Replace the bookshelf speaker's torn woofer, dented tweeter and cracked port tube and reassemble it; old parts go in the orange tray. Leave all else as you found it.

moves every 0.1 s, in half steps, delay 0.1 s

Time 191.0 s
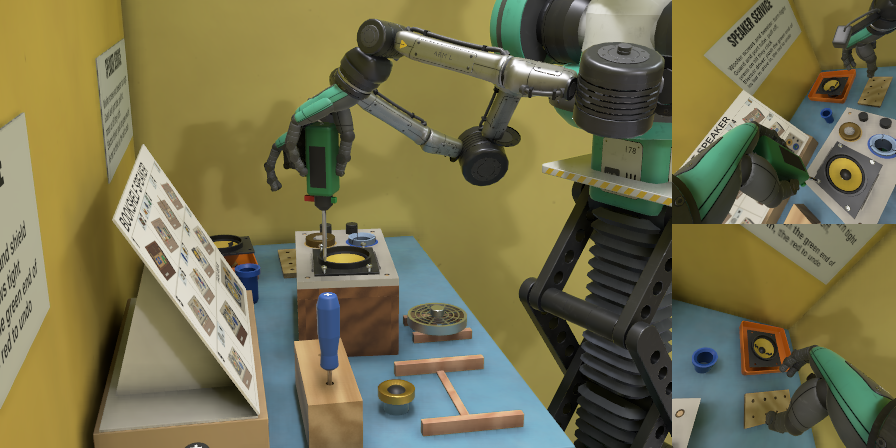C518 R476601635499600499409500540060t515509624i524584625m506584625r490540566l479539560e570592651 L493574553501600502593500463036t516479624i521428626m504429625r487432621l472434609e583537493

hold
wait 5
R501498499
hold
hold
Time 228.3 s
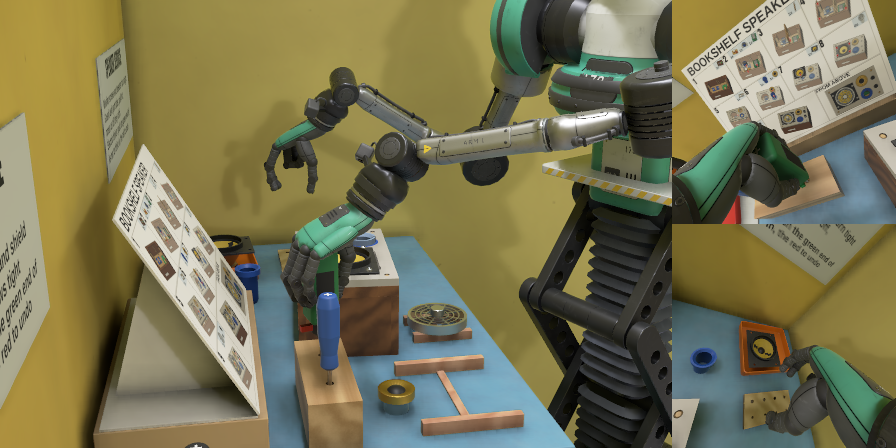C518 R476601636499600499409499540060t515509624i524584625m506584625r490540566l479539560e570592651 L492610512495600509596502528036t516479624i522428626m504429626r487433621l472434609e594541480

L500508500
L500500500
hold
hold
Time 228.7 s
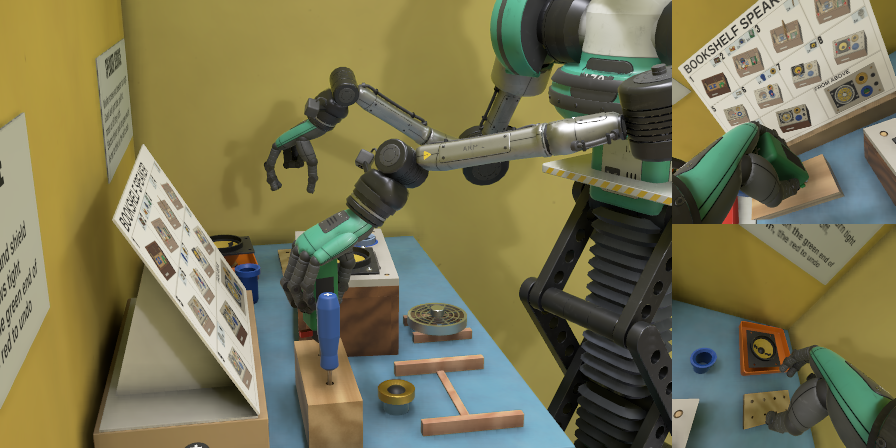C518 R476601636499600499409499540060t515509624i524584625m506584625r490540566l479539560e570592651 L492611512495600508596503528036t516479624i522428626m504429626r487433621l472434609e594542481

hold
R507500484500504500500 Lt499480495i499511497m500505498r501503499
R512500466500510500500 Lt501500500i500501500m500501500r500501500
R520500441500518500500 Lt500501500i500499500m500499500r500499500l500499500
R527502422500522500500 L500494500t500501500i500498500m500498500r500498500l500498500
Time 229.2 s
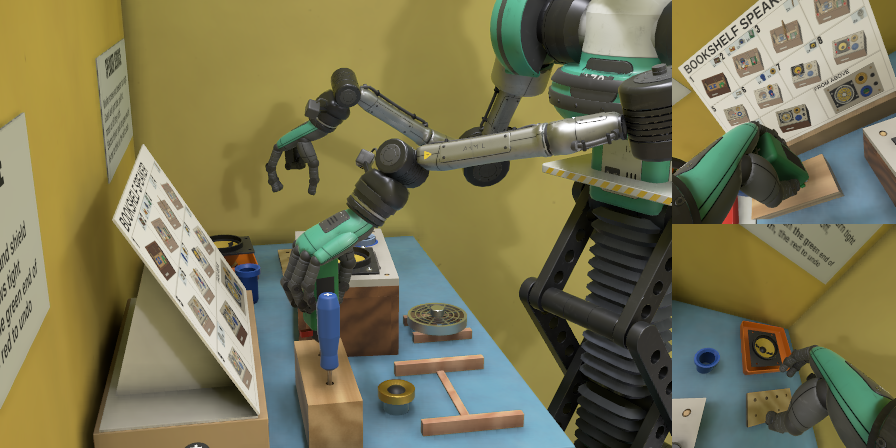C518 R477601633499600499410499543060t515509624i524584625m506584625r490540566l479539560e570592649 L492611512495600508596503528037t516481625i522428626m504429626r487433621l472434609e594542481

R532502407501526499500 L500484500t500501500i500498500m500497500r500497500l500497500
R535504401501528499500e478510443 L500472500t500502500i500497500m500497500r500497500l500496500
R535506401499528499500 L501458499t499506500i500493500m500493500r500491500l500488500
R533510403499528499500 L501448499t499508499i500492499m500491499r500488501l500485500
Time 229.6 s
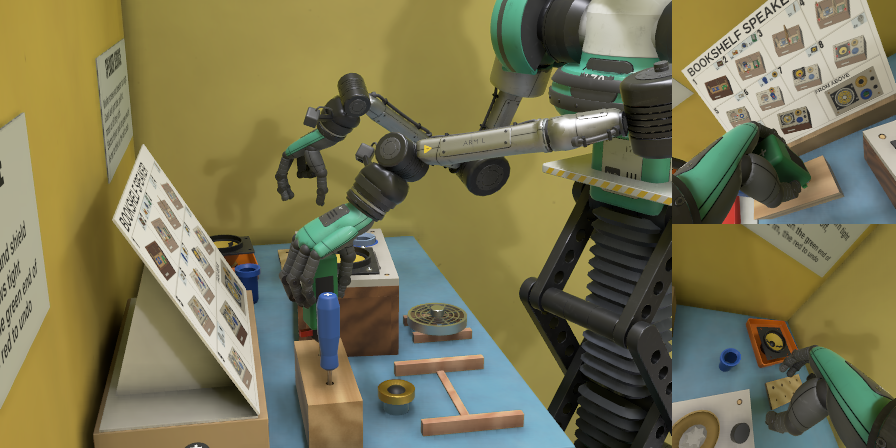C518 R484602612499600499420500561060t515509624i524584625m506584625r490540566l479539560e566595636 L492607512495600508596503528044t517483625i522424626m504425626r487429621l472430609e594540480

R530514408499526499500 L501440501t499505499i499495499m500494499
R529518418500522500500 L500440500t499502500e503468492
R519522445500514500500e510506451 L500440500r500498500e501466493
R510522470500508500500 L500442500
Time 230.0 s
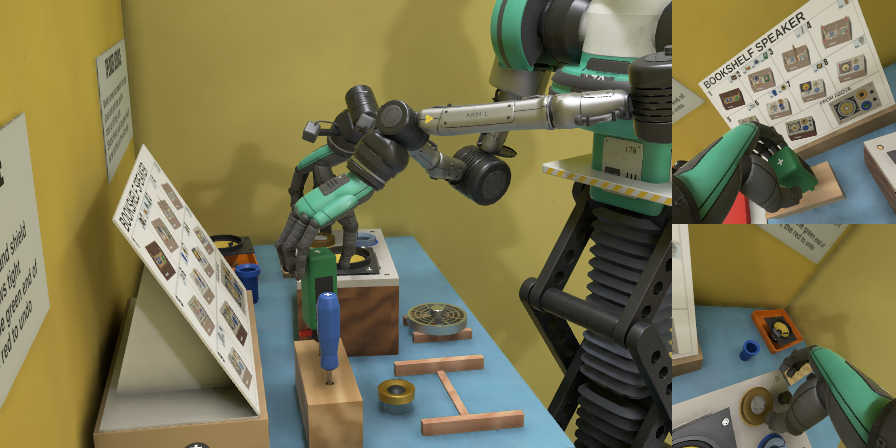C518 R489605596500600499431501573060t515509624i524584625m506584625r490540566l479539560e565596626 L492597512495599509596503528057t515490624i521418625m504418625r487418622l472416609e594536478

R504518490 L501454501t500499500
R503510497 L500466503
L500482500
R500500500 L500490500
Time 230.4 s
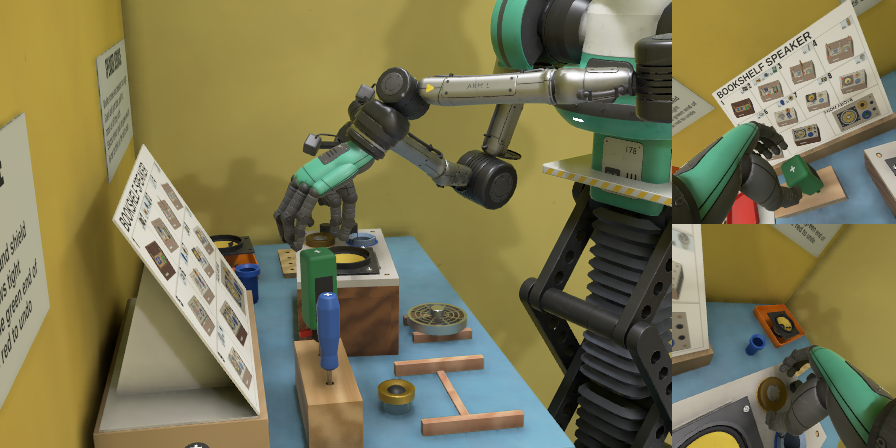C518 R490609592500600499434501575060t515509624i524584625m506584625r490540566l479539560e567597622 L492587512495600508596503528056t515489624i521418625m504418625r487417622l472416609e595531477

hold
hold
hold
hold
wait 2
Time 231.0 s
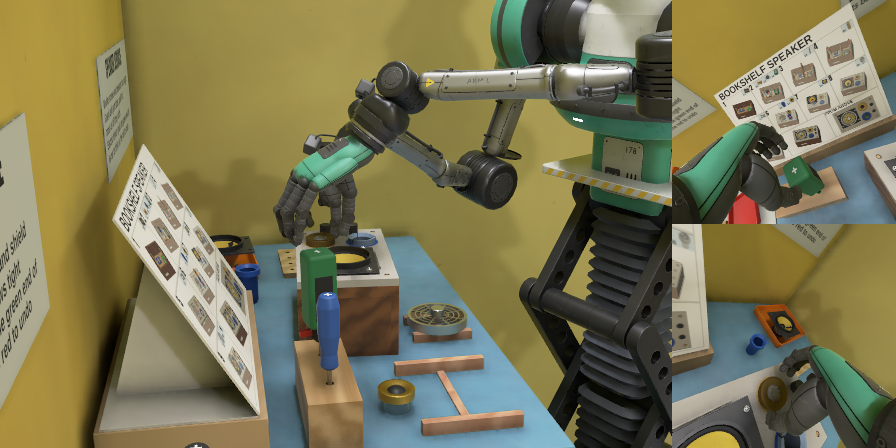C518 R490609592500600499434501575060t515509624i524584625m506584625r490540566l479539560e567597622 L492586512495600508596503528056t515489624i521418625m504418625r487417622l472416609e595531477

hold
L500500500
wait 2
R500508500 L500500500
R500516500499500499500
R500522500
R500520500
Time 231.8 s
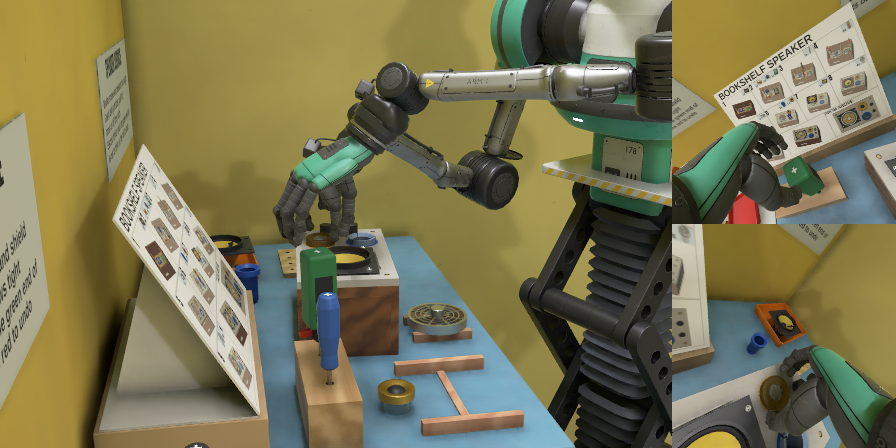C518 R490612592501600498434502575060t515509624i524584625m506584625r490540566l479539560e568597622 L492586512495600508596503528056t515489624i521418625m504418625r487417622l472416609e595531477

R500512500
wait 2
Rt500503500i500497500m500497500
Rt500505500i500495500m500492500
Rt500505500i500495500m500495500
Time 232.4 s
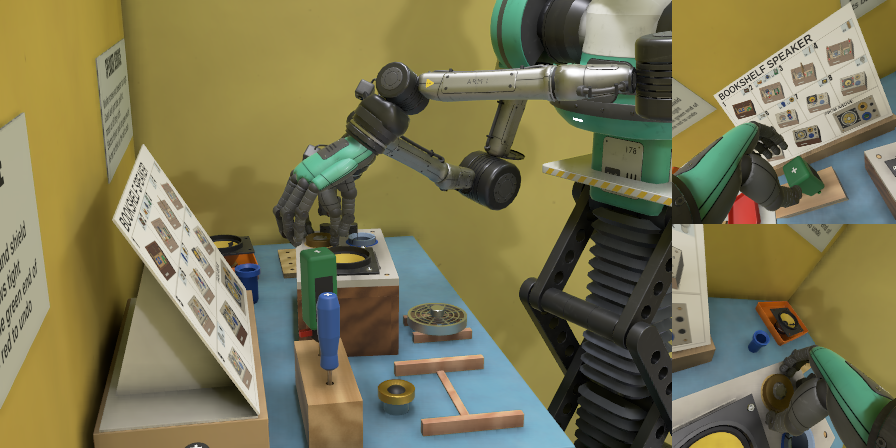C518 R490613592501600498434502575057t515511624i524583625m506583625r490540566l479539560e569597622 L492586512495600508596503528056t515489624i521418625m504418625r487417622l472416609e595531477

Rt500505500i500495500m500495500
Rt500504500i500495500m500496500
Rt500504500i500496500
Rt501520497i499491499m500491498r500500498l500500499
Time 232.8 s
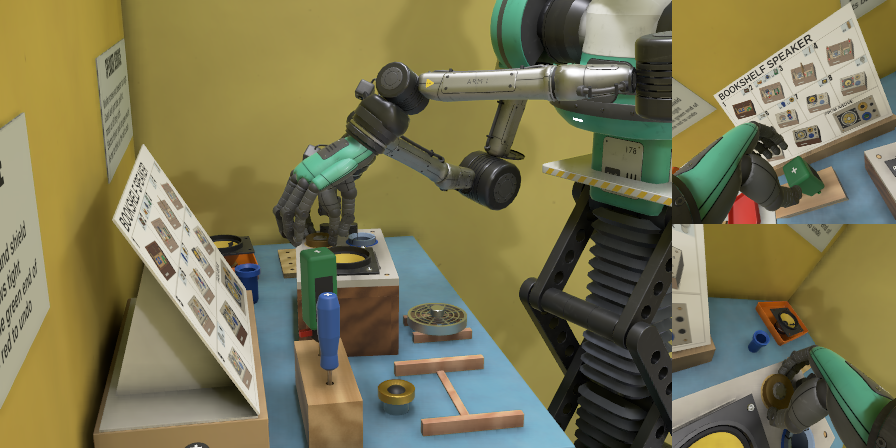C518 R490613592501600498434502575047t515515624i524577625m506577625r490540566l479539560e569597622 L492586512495600508596503528056t515489624i521418625m504418625r487417622l472416609e595531477

Rt504541487i498481495m500481493r500500497l501500497
Rt506552478i498474493m499475490
Rt505545482i498477494m499478492r500500497l501501497
Rt505542485i497478495r500500497
Rt504534490i497482496m500482495r500500497l500500498
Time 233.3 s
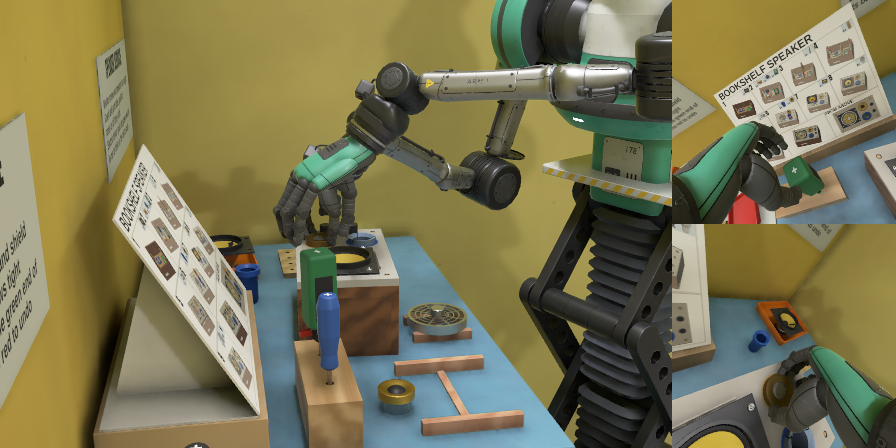C518 R490613592501600498434502575042t515518624i525576625m506576625r490540563l479539557e569597622 L492586512495600508596503528056t515489624i521418625m504418625r487417622l472416609e595531477

Rt503526493i498486497m500486496r500500497l500500498
Rt502518497i499490499m500490498l500500498
Rt502513498i499493499m500492498r500501497l500501498
Rt502510499i499494500m500494499l500501498
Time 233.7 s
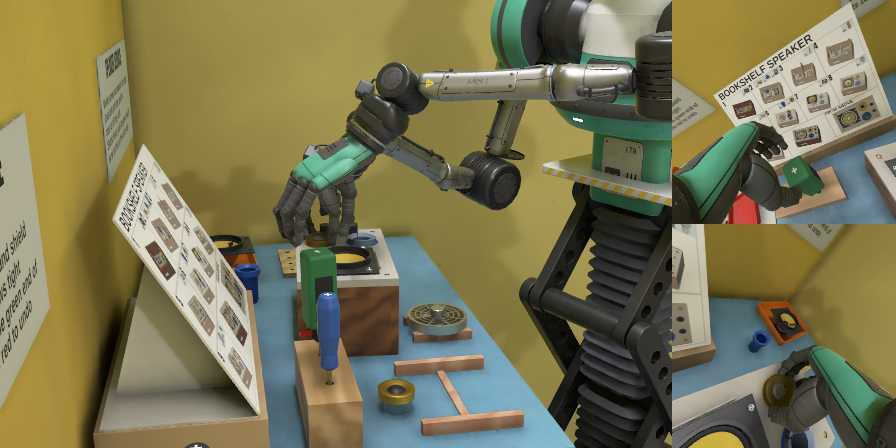C518 R490613592501600498434502575044t515517624i524576625m506576625r490540559l479540554e569597622 L492586512495600508596503528056t515489624i521418625m504418625r487417622l472416609e595531477

R500500503t501508499i499496499m500495499r500501498l500501498
Rt501510499i499495499r500501499
Rt502516497i499493498m500493498
Rt502524495i499489498m500490497r499501499
R500500500t503529493i499487498m500487496r499501499
Rt504536490i498483497m500483495
hold
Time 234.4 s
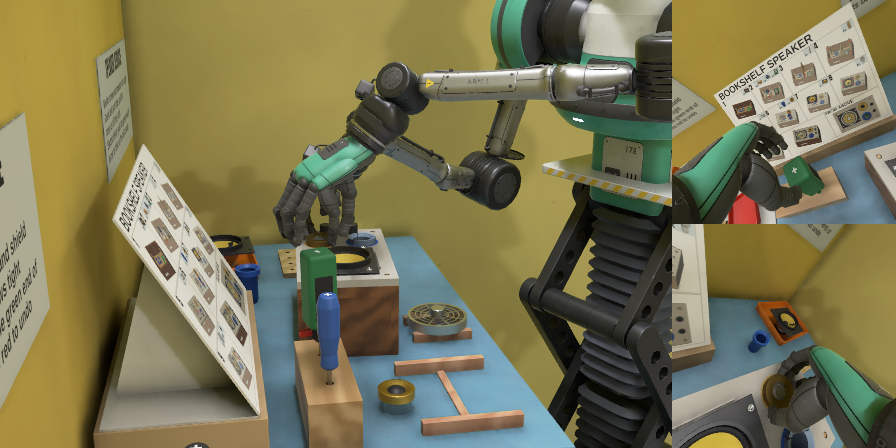C518 R490613592501600498434502575043t515517624i524575625m506575625r490542556l478541551e569597622 L492586512495600508596503528056t515489624i521418625m504418625r487417622l472416609e595531477

Rt504534490m500484495
Rt503531492i498486497m500486496r500501499
Rt503526494i499488498m500488497l500501499
Rt503522495i499490498m500490497
Rt502518497i499492499m500492498
R500502500500490500500t503526494i498488498m500488497l501500501
R500502500500472500500t504533491i498485496m499485495
R500502500500450500500
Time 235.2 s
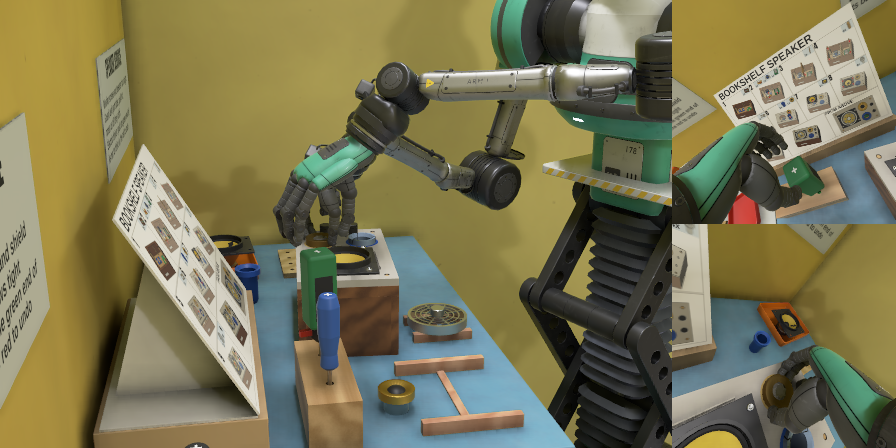C518 R490613592501600498430502572044t516516624i524575625m506575625r490543556l478542551e569597623 L492586512495600508596503528056t515489624i521418625m504418625r487417622l472416609e595531477

R499504501500426500500t501535490i498483496m500484495
R499504501500406500500t498534491e518490598
R500506500499394499500
R500506500499388499500t496534491m501486496
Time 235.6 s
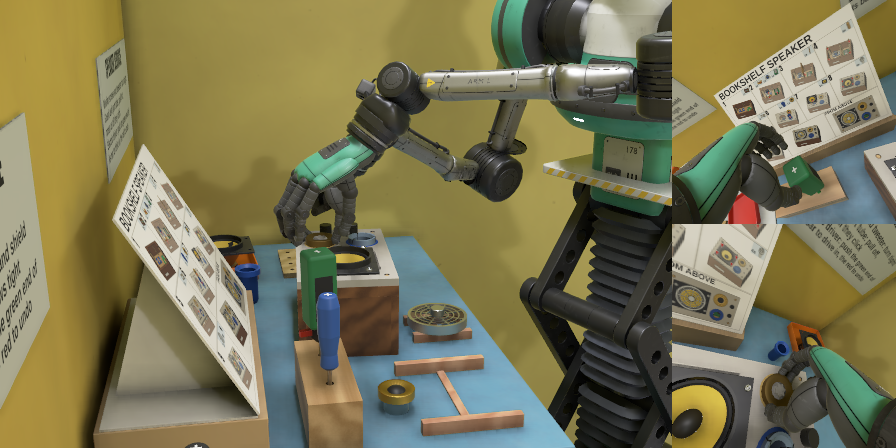C518 R490613592501600499403501526043t520517624i523575625m505574625r490543556l478542551e572597636 L492586512495600509596503528056t515489624i521418625m504418625r487417622l472416609e595531477

R500508503497386500500
R501508504497386500500
R503510506497388500500
R500508506497412500500t498533490m500484495
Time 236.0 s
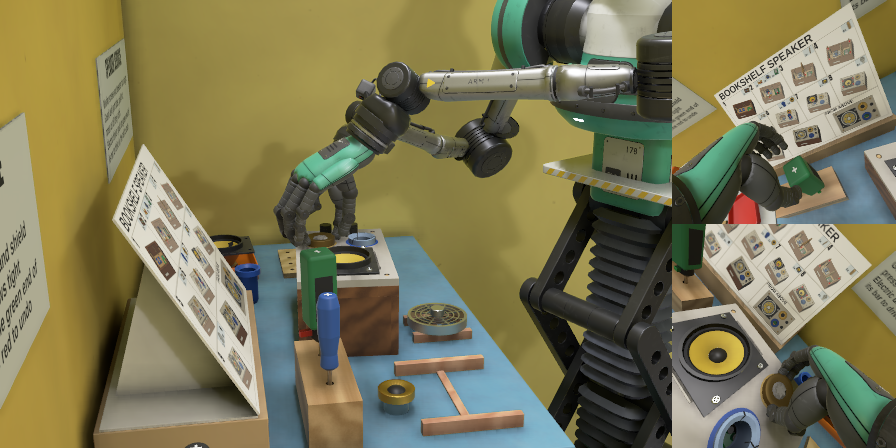C518 R490612592501600499414500449043t517517624i524576625m506575625r490543556l478542551e571589657 L492586512495599509596503528056t515489624i521418625m504418625r487417622l472416609e595531477

R500508506499454499500
R500508506500486500500
hold
hold
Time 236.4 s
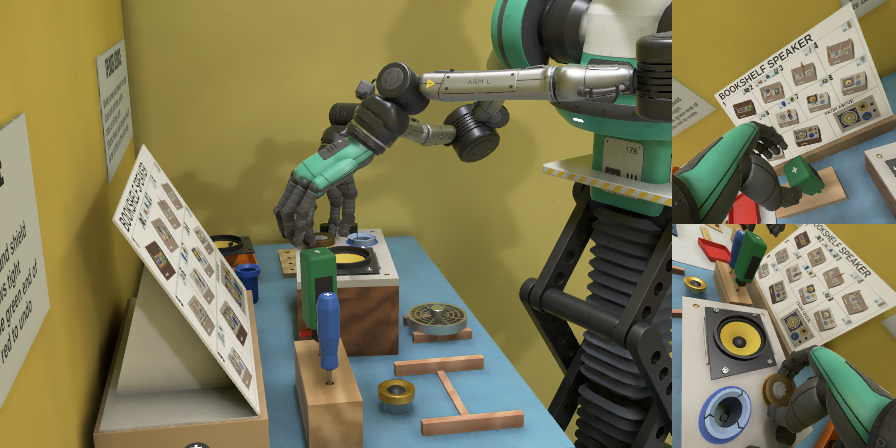C518 R490612592500600498433499425043t516518624i524576625m506576625r490543556l478542551e566583664 L492586512495600509596503528056t515489624i521418625m504418625r487417622l472416609e595531477

Rt499517497i499490499m500491498
R499506507501500499500t501500500i500499500m500499500
R500500506t500499500i500501500m500501500
R499494504500500500500t500498500i500501500
R493480496491498508500t499498500i499501500m500501500
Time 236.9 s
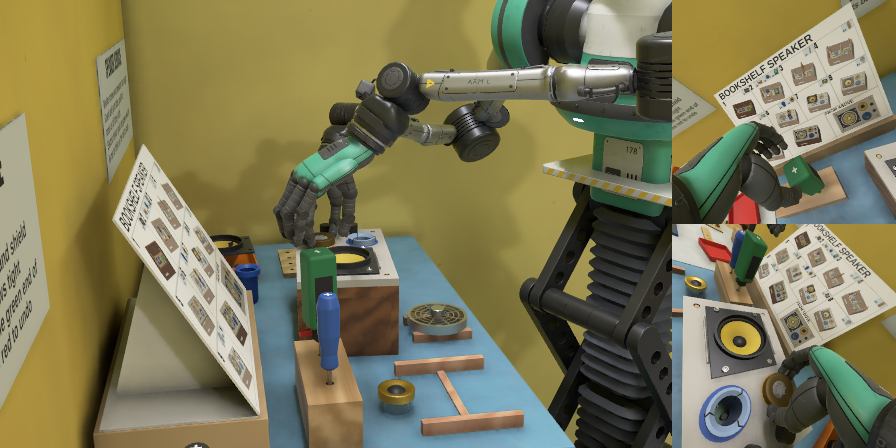C518 R490612592500600498434499425046t517517624i524579626m505578625r490543556l478542551e567583665 L492586512495600509596503528056t515489624i521418625m504418625r487417622l472416609e595531477

R489470486484496515500t500497500i499501500m500501500
R490478482487496513500t499492500i500507500m500507500r500498504l500498502
R492496486t499493500i500505500m501506500r500499503l500499503
R494512491t499496500r500498507l501498505
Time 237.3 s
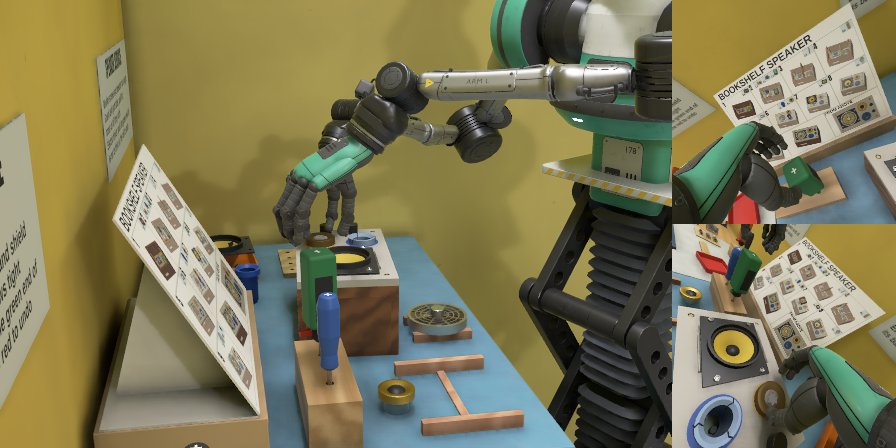C518 R488608590493599491436489424053t516513624i524581626m505580625r490543557l478542552e568584664 L492586512495600508596503528056t515489624i521418625m504418625r487417622l472416609e595531477

R494520500500502500500r500500504l500499504
R484514507500512500500t499501500r500500504l500500503
R472512514500522500500r500500502l500500502
R462512510500528500500t498502500r500500502
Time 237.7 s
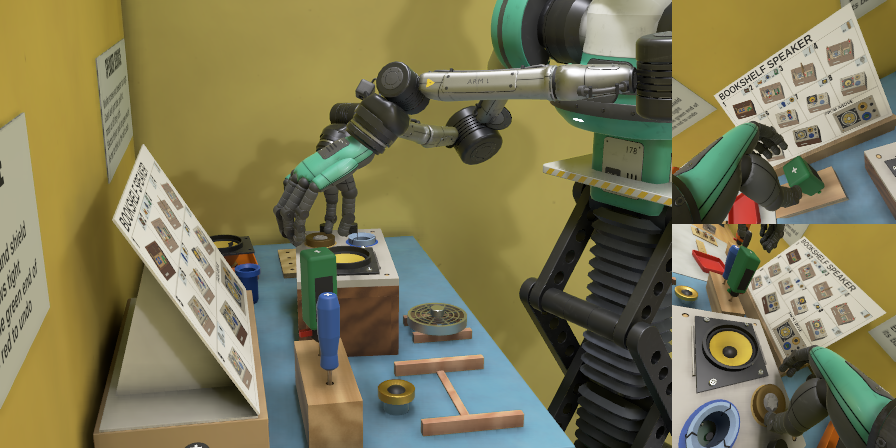C518 R486609590492599492432489428062t517507624i524584626m506584625r490541563l478540557e567585662 L492586512495600508596503528056t515489624i521418625m504418625r487417622l472416609e595531477

R459512501499530499500t497504500
R465510487499530501500t498506501r500499501l501500501
R472510480499532501500t500509501r500499501
R486508474499532501500t504510501
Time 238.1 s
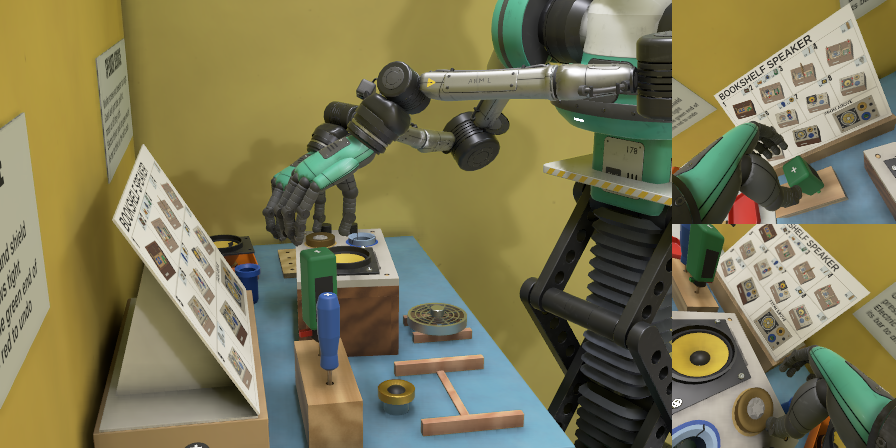C518 R479610590492599493420490441066t511503624i524584626m506584625r490541565l478540558e565587658 L492586512495600508596503528056t515489624i521418625m504418625r487417622l472416609e595531477

R497508472499530501500t508510501r500500501l500499501
R512506472499530501500t512506501
R523506478497532500500t514500501
R530506490497532500500t513493501
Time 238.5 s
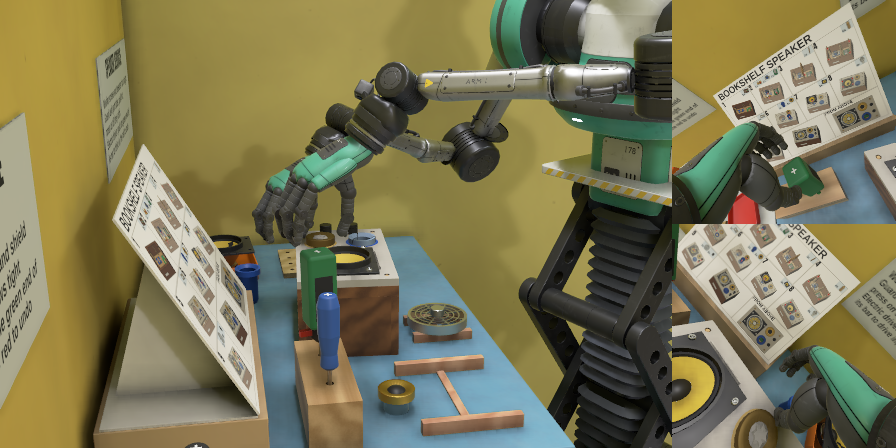C518 R477610586491599495410489459049t508520623i524584626m506584625r490540566l479539560e565591650 L491587512495600508596502528056t515489624i521418625m504418625r487417622l472416609e595531477

R534504503500532500500t508489501
R532504516501532499500t504485501
R530506527500532500500t499483501
R521506536500530500500t494484501
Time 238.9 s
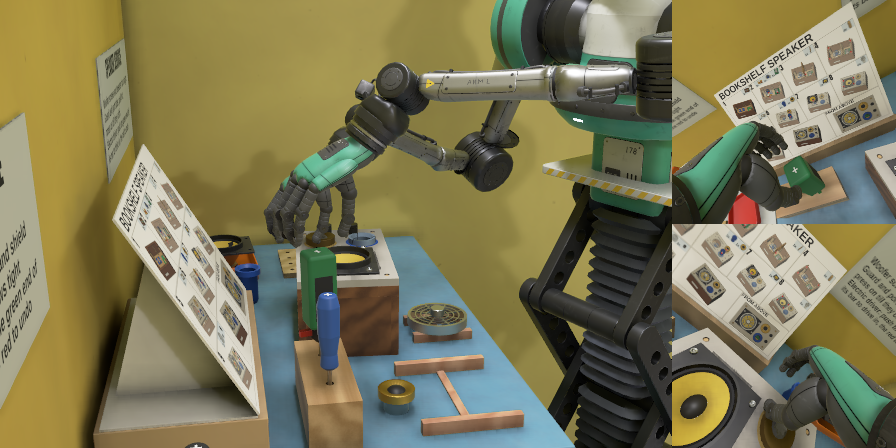C518 R483610585490599496403489480050t526519624i524584626m506584625r490540566l478539560e570594645 L492586512495600509596502528056t515489624i521418625m504418625r487417622l472416609e595531477

R514504543501530499500t493487500
R500504545503530500500t491492500
R490502544501530501500t490499500
R480502537501530501500t488505500
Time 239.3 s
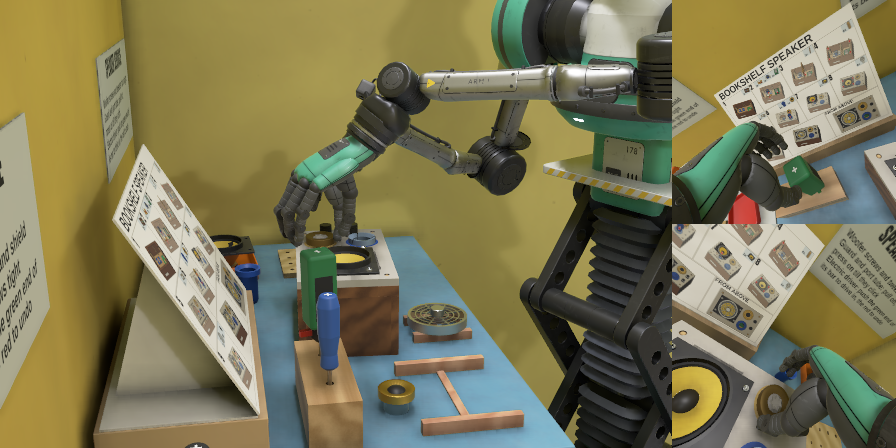C518 R486611593490599498401490501070t523499624i524584626m506584625r490540566l478539560e576596644 L492586512495600509596503528056t515489624i521418625m504418625r487417622l472416609e595531477

R474502528501532499500t489510500
R469500517500532500500t494513500
R467500507501530501500t501513500
R472498494501530501500t506512501
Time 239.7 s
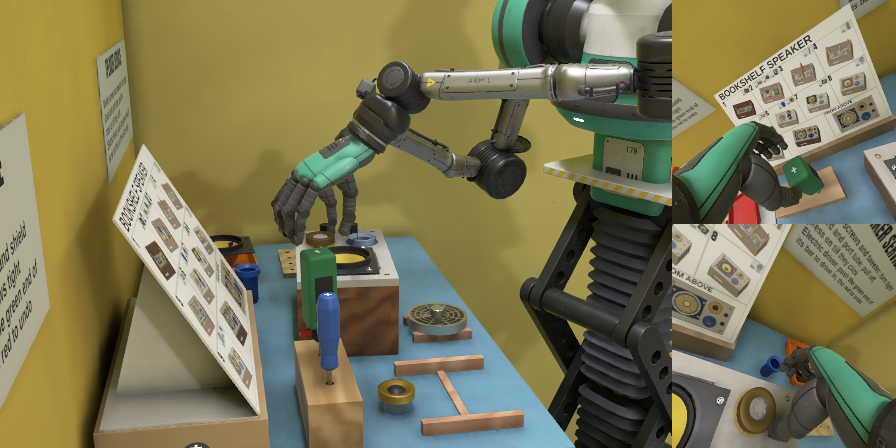C518 R482611599490600501403491522068t506501623i524584626m506584625r490540566l478539560e574597640 L492586512495600508596503528056t515489624i521418625m504418625r487417622l472416609e595531477

R479498484500532500500t510510501
R490498476500532500500t513505501
R502498470500532500500t515499502e479498456
R513498470500532500500t513492502e480496472
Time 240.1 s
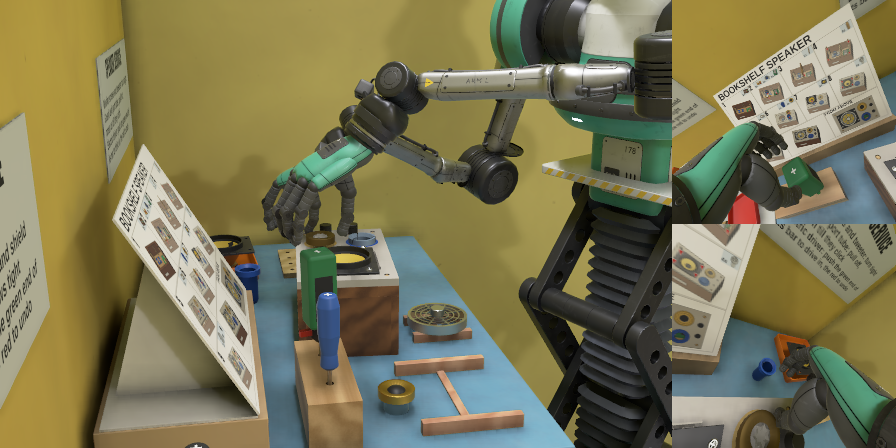C518 R477611598491600503411490544047t511522623i524584626m506584625r490540566l478539560e568597629 L491586512495600508596503528056t515489624i521418625m504418625r487417622l472416609e595531477

R524500476500532500500t508487502e483496483
R533502488500530500500t503483501e494500486
R538502499500530500500t497482501
R540502509499530499500t493483500
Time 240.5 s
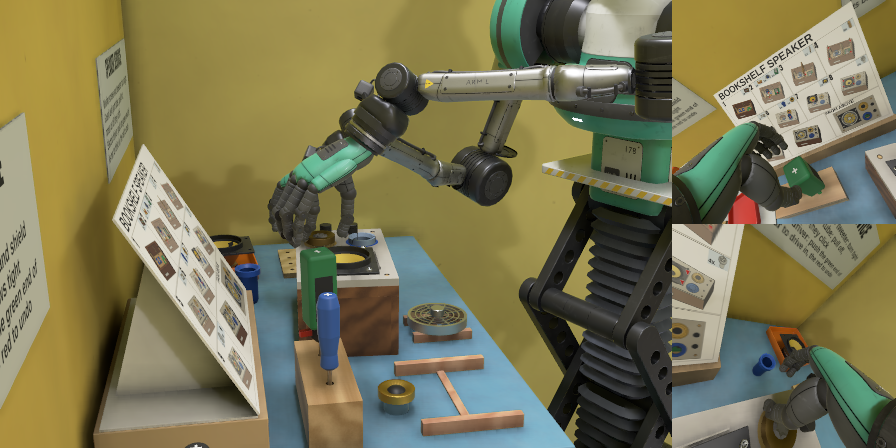C518 R481611593492600505422490562053t527516624i524584626m506584625r490540566l478539560e566597625 L492587512495600509596502528056t515489624i521418625m504418625r487417622l472416609e595531477

R538500516501528499500t492488500
R527490513501518499500t490495500
R516480502501508499500t489502500
R513486490496502496500t491505500
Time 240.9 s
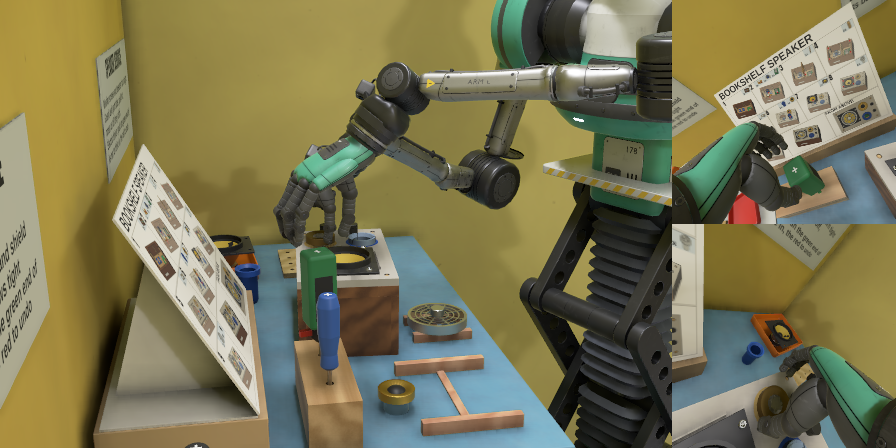C518 R487610595493600506432491573070t521499624i524584626m506584625r490540566l478539560e568597623 L492586512495600509596503528056t515489624i521418625m504418625r487417622l472416609e595531477

R516502482492500491500t497507500
R513520487490500490500t501507500
R506530494490500490500
R501524499493500493500
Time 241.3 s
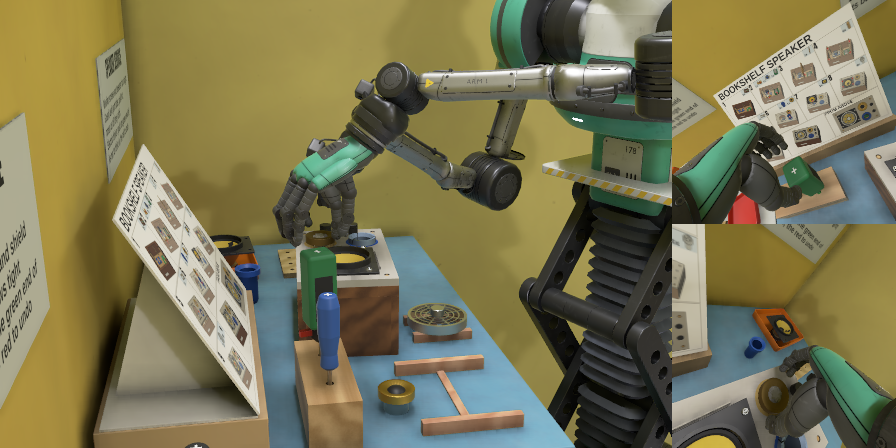C518 R490611593498600501433498574062t514507624i524584626m506584625r490540566l478539560e570598621 L492586512495600508596503528056t515489624i521418625m504418625r487417622l472416609e595531477

hold
hold
hold
hold
hold
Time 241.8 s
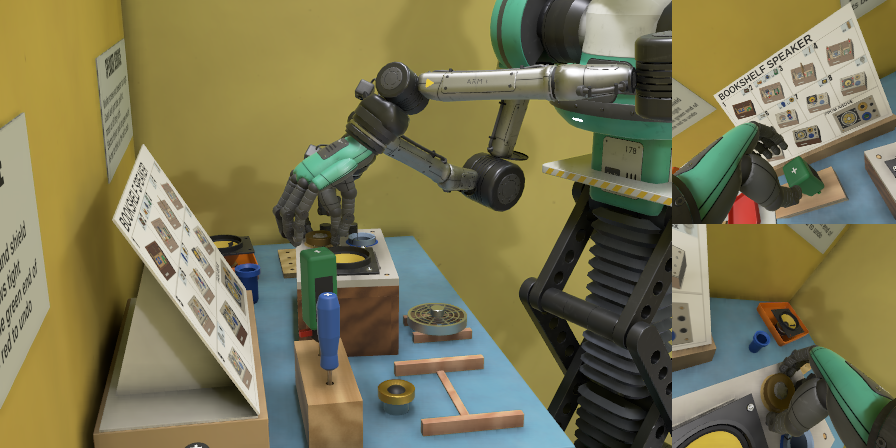C518 R490613592501600498433502574061t514508624i524584626m506584625r490540566l478539560e570598620 L492586512495600508596503528056t515489624i521418625m504418625r487417622l472416609e595531477

Rt501506501i500496500m500495500
hold
Rt500505500i500495500m500495500
Rt500503500i500495500m500496500
Rt500500499i500499500m500499500
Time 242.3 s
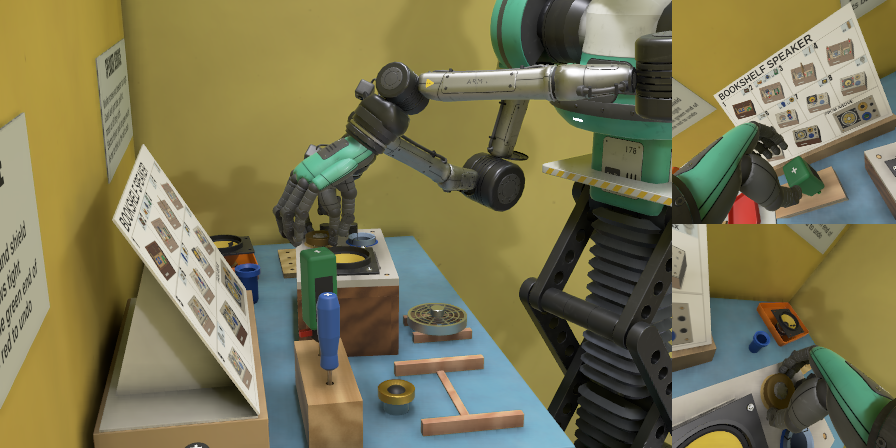C518 R490613592501600498433502574051t515514625i524580626m506580625r490540566l478539560e570598620 L492586512495600508596503528056t515489624i521418625m504418625r487417622l472416609e595531477

Rt501513498i500494499m500494498r500500499l500500499
Rt502526495i499488498m500487497r500500497l501500497
Rt503534491i499484497m499484495
Rt502528493i499487497m499487496r500500497l501501497
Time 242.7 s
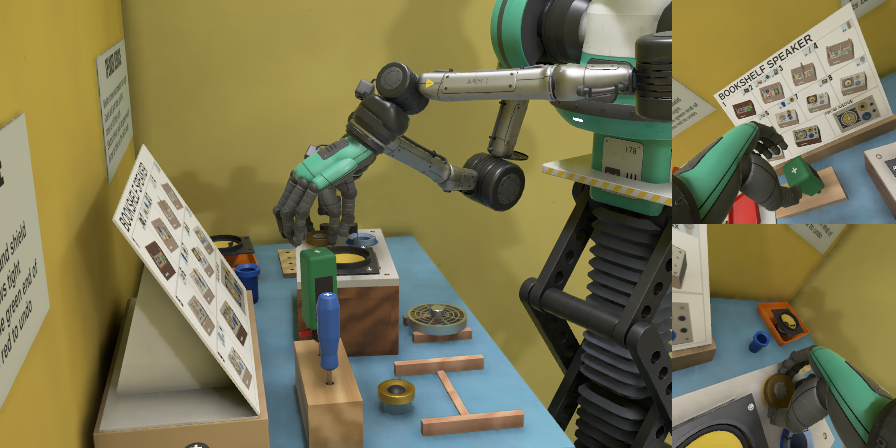C518 R490613592501600498433502574045t515517624i524577625m506577625r490540565l478539559e570598620 L492586512495600508596503528056t515489624i521418625m504418625r487417622l472416609e595531477

R499500501t501523495i499488498m500488497r500500497l501501497
Rt501517497i499492499m500491498
Rt500512498i499494499m500493499r500500497l500500498
Rt500510499i499496500m500495500l500500498
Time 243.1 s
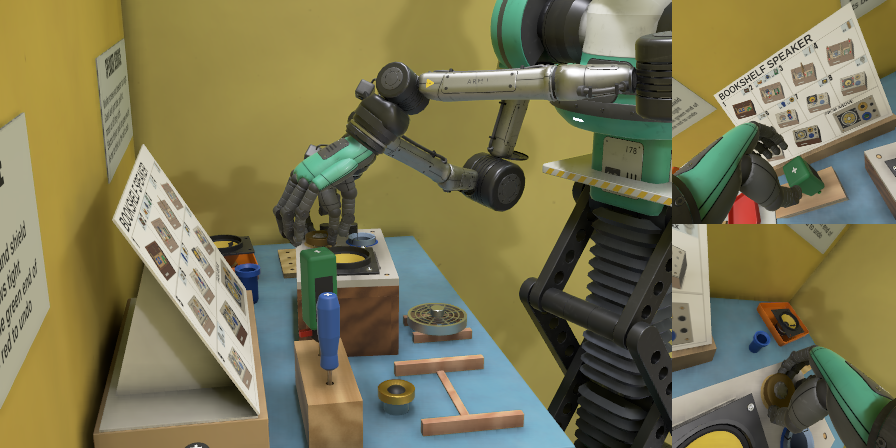C518 R490613592501600498433502574044t515517624i524576625m506576625r490540560l479540554e570598620 L492586512495600508596503528056t515489624i521418625m504418625r487417622l472416609e595531477

R500498500500492500500t500514498i499494499m500493499r500501497l500500498
R501496501500478500500t501519497i499491499m500490498l500501498
R500496503500452500500t501520496r500501498e504500561
R500498503500420500500t501521496i499490498m500489497r500501498e508494599
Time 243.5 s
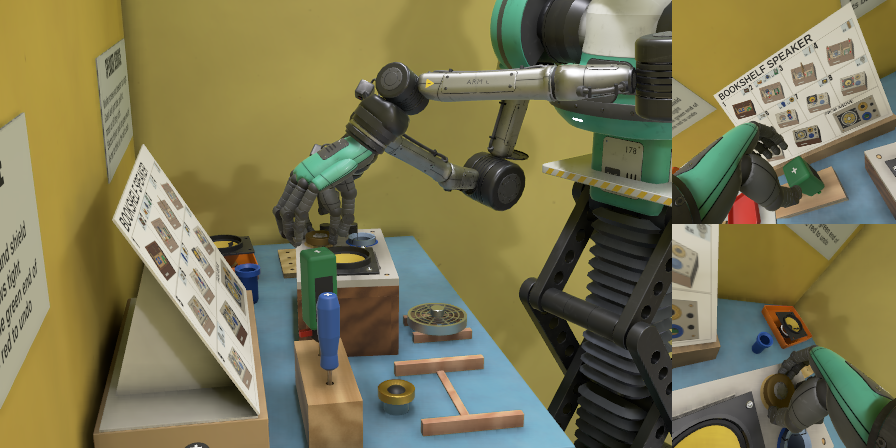C518 R490613592501600498425502567044t515516624i524576625m506576626r490541558l479540552e571598622 L492587512495600509596502528056t515489624i521418625m504418625r487417622l472416609e595531477

R500500503500396500500l500501499
R501500504497388500500
R503500503497410500500i499491499r499501499
R501500501499452501500
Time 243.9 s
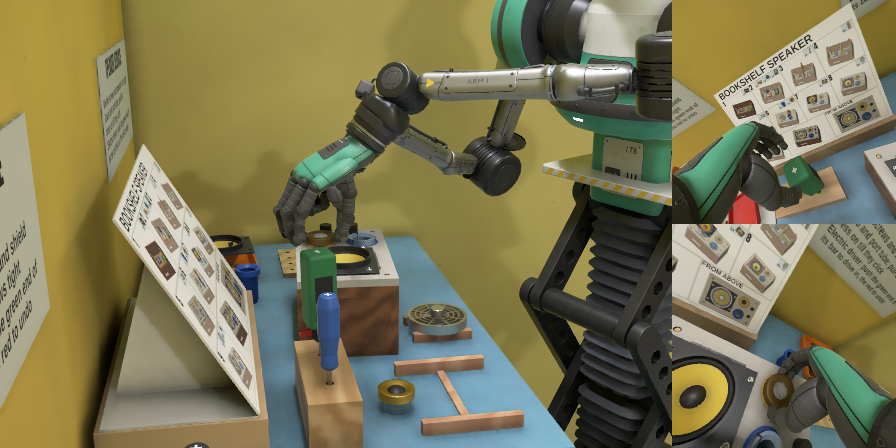C518 R490612592501600499400501497044t516517624i524576625m506576625r490542556l478541551e573594646 L492586512495600508596503528056t515489624i521418625m504418625r487417622l472416609e595531477

hold
hold
R500496503
R500492503
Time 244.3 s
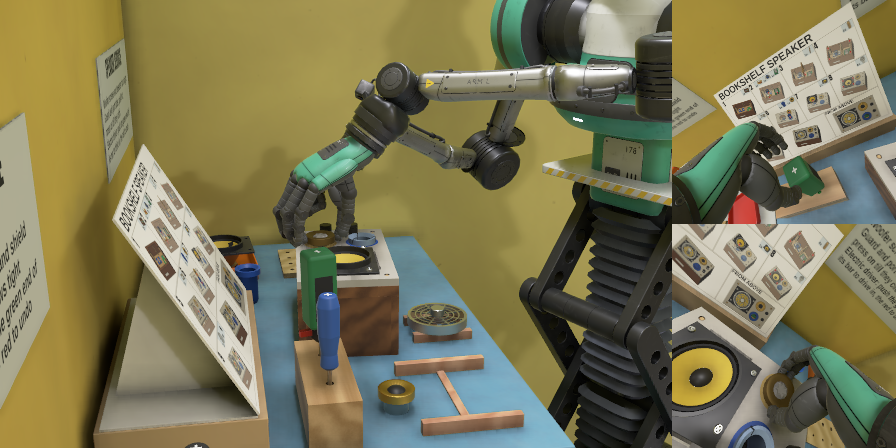C518 R490612592500600499400500490044t516517624i524576626m506576625r490542556l478542551e574594648 L492587512495600509596502528056t515489624i521418625m504418625r487417622l472416609e595531477

hold
hold
hold
hold
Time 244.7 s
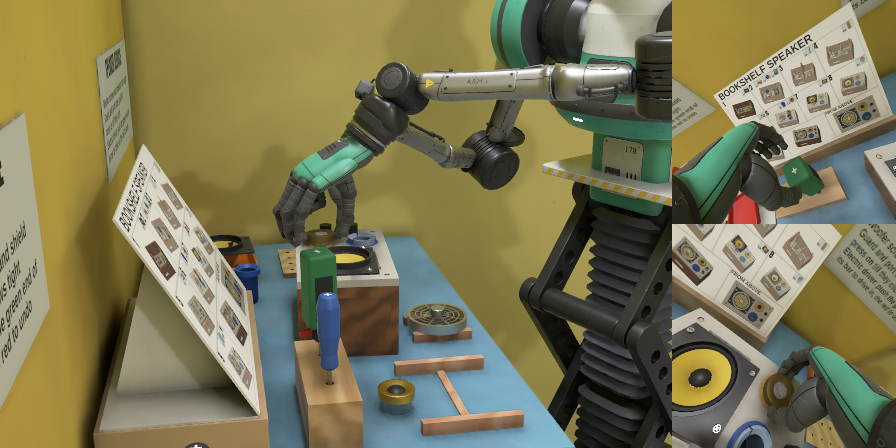C518 R490612592500600498400500490044t516517624i524576626m506576625r490542556l478542551e573594648 L492586512495600508596503528056t515489624i521418625m504418625r487417622l472416609e595531477

R500496500
R500492500
R500486500
R501484501
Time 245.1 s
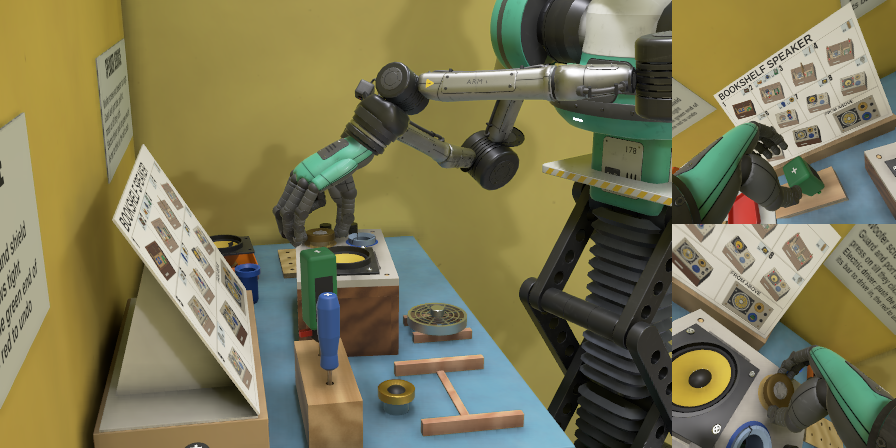C518 R490611592500600498400500490044t516517624i524576626m506576625r490542556l478542551e573594648 L492586512495600508596503528056t515489624i521418625m504418625r487417622l472416609e595531477

R500484500t499520496r500501500
R500484500
R500486500
hold
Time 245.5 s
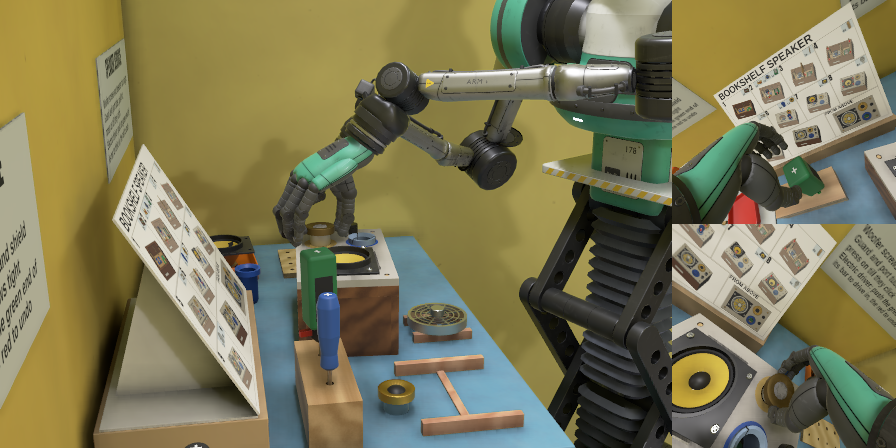C518 R490608592500600498400500490044t514517624i524576626m506576625r490543556l478542551e572593648 L492586512495600508596503528056t515489624i521418625m504418625r487417622l472416609e595531477

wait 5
R501500499
hold
hold
R499482504t502520496
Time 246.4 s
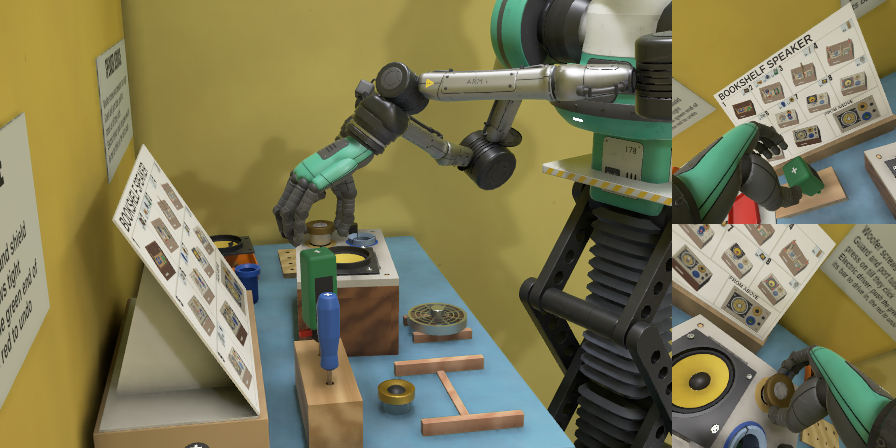C518 R490608592500600499400500490044t514517624i524576626m506576626r490543556l478542551e572594648 L492586512495600508596503528056t515489624i521418625m504418625r487417622l472416609e595531477

R491466511500502500500
R474464534500504500500
R456474555500506500500
R441488575500506500500e480484525
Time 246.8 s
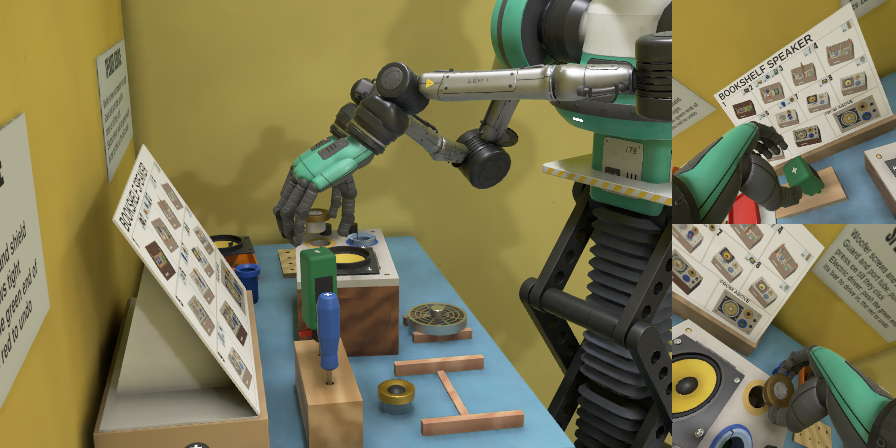C518 R486602598500600499400500492044t515517624i524576626m506576625r490543556l478542551e568592649 L492586512495600508596503528056t515489624i521418625m504418625r487417622l472416609e595531477

R436498583500508500500
R431506587500508500500
R433512586499508501500
R433514586500508503500
